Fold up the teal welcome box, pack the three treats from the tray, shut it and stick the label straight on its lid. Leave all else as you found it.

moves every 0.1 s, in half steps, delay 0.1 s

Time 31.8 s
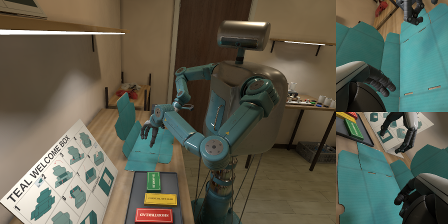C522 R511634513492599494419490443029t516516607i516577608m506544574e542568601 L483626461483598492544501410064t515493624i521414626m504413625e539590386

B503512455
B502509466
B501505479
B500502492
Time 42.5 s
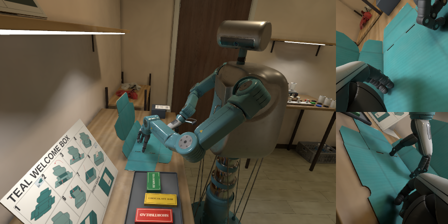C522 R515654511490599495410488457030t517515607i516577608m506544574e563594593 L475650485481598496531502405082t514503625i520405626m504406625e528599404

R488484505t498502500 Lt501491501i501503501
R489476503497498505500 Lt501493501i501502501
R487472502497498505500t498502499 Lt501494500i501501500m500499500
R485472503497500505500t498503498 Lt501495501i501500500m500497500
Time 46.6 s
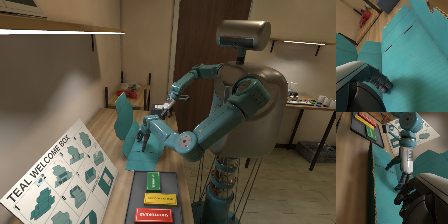C522 R510629536495600496446494416029t516516607i516577608m506544574e568558611 L474650485481598495532501405084t514503624i519405625m504405625e528599405

R530526573510462499500
R527552566509466505500
R520576553507474508500
R508596530503484506500
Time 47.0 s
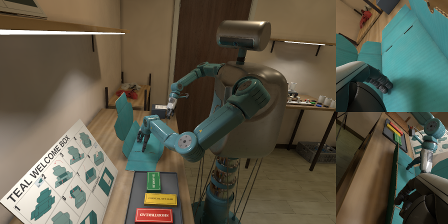C522 R517637551494600502469500405029t516516607i516577608m506544574e575558613 L474650485481598495532501405084t514503624i519405625m504405625e528599405

R501594510502492504500
R499556502
R497518501
hold
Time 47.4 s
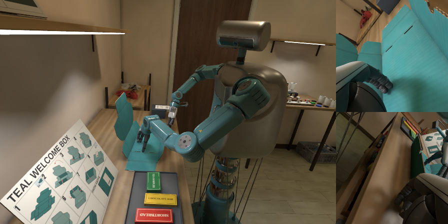C522 R518652554492600502474500403029t516516607i516577608m506544574e572563611 L474650485481598495532501405084t514503624i519405625m504405625e528599404

hold
R468500503501498503500e481500493
R440500505501498505500e461502487
R419492497499498497500e446510478
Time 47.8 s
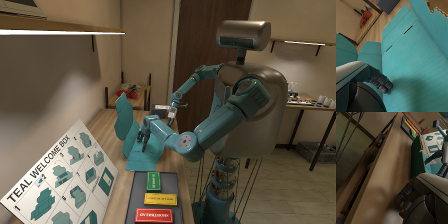C522 R514652554490599503475500403029t516516607i516577608m506544574e568563610 L474650485481598495532501405084t514503624i519405625m504405625e528598405

R413482482496498486500
R422476455496500484500
R439478430498502487500i500500499
R468488415
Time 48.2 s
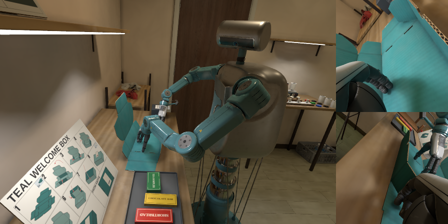C522 R498648548498600500475500403029t516516607i516577608m506544574e553566602 L474650485481598495532501405084t514504624i519405625m504405625e528599404

R495502412499500497500i500501499e455500470
R514510427
R523512448
R532516465
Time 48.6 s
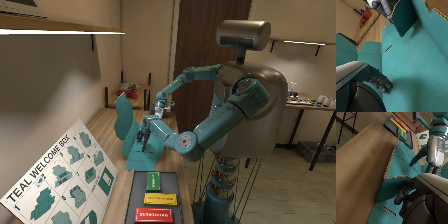C522 R498648532500600500475500403029t516516607i516577607m506544574e547566598 L474650485481598495532501405084t514503624i519405625m504405625e528599405

R530510476
R508476493
R483436509i500501501
R474416517
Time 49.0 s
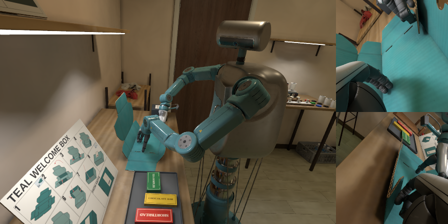C522 R501645528500600500475500403029t516516607i516577607m506544574e548564599 L474650485481598495532501405084t514503624i519405625m504405625e528599404

R473420523i500500501e508462514
R464452551500504500500i500499500e514474515
R451484580502510501500e519490515
R447504596502512501500e518500513
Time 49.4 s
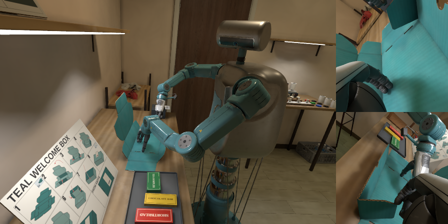C522 R495632537499600500473500404029t516516607i516578608m506544574e551558603 L474650485481598495532501405084t514503624i519405625m504405625e528599405

R442508596502512501500
R435520585501516503500
R429536572502520504500
R422552555503526506500
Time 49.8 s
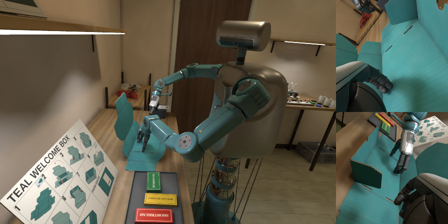C522 R483634556498600501463500407029t516516607i516577608m506544574e551561602 L474650485481598495532501405084t514503624i519405625m504405625e528599404

R416560537505528507500
R411562523503528506500
R408558507504526505500
R421546473504520505500e442530428
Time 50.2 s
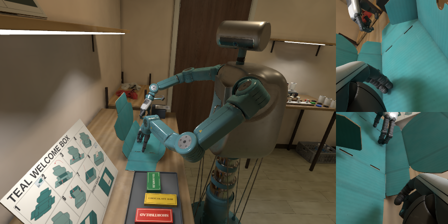C522 R466646564495600503445500416029t516516607i516577608m506544574e541571591 L474650485481598495532501405084t514503624i519405625m504405625e528599404

R444532445502514504500e457512443
R503512451502506504500e498488503
R562498473504500505500
R594490485506490506500
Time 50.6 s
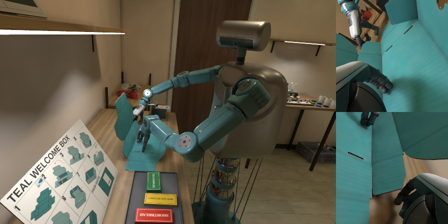C522 R460651556493600506439500421029t516516607i516577608m506544574e539569590 L474650485481598495532501405084t514503624i519405625m504405625e528599404

R600494475505482507500
R579496446505482507500
R552492422503486506500e488460500
R510488411502490504500e460476470
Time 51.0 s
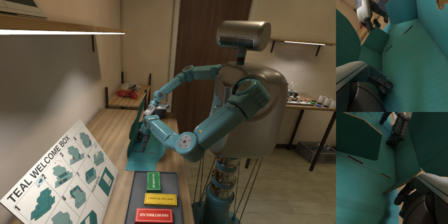C522 R478649548486599509447500415029t516516607i516577608m506544574e544561597 L474650485481598495532501405084t514504624i519405625m504405625e528599404

R473488415e452492456
R455494435
R452502456
R451512469
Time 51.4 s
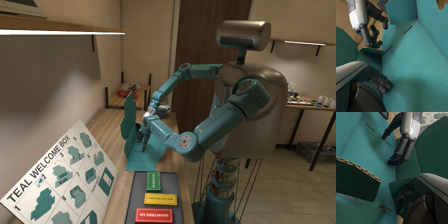C522 R474647532484598509450500414029t516516607i516577608m506544574e535561588 L474650485481598495532501405084t514503624i519405625m504405625e528599404

R458512476i500501500
R483478490
R509436508
R522414517e524438542
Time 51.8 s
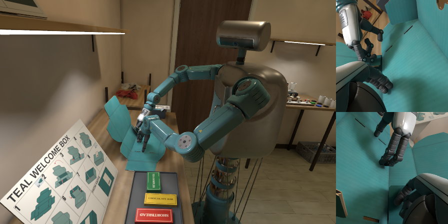C522 R468644529484598509450500414029t516516607i516577608m506544574e534559587 L474650485481598495532501405084t514503624i519405625m504405625e528599404

R525418524499498497500e531444543
R532454548500488493500
R539490576498478492500
R542512591494472490500
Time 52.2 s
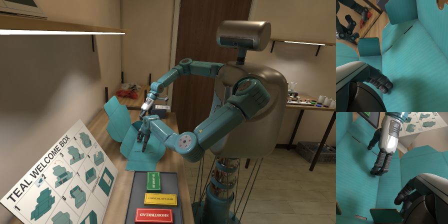C522 R475630537486599508455501411029t516516607i516578608m506544574e543553597 L474650485481598495532501405084t514503624i519405625m504405625e528599404

R541520593493470489500
R533540583493470489500
R523562576490472490500
R515580566487474490500
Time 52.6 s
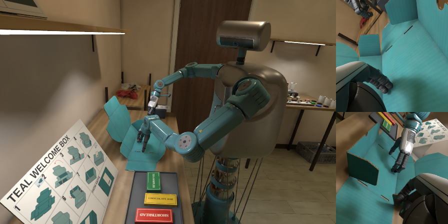C522 R484636555493600500474498403029t516516607i516578608m506544574e551562602 L474650485481598495532501405084t514503624i519405625m504405625e528599404

R509582553487476490500e478554466
R502554529492484493500
hold
R497504501
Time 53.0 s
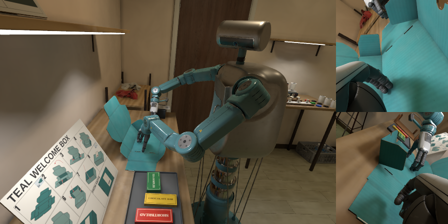C522 R487649564499600491488491401029t516516607i516578608m506544574e548570597 L474650485481598495532501405084t514504624i519405625m504405625e528598405

hold
hold
hold
R497512501
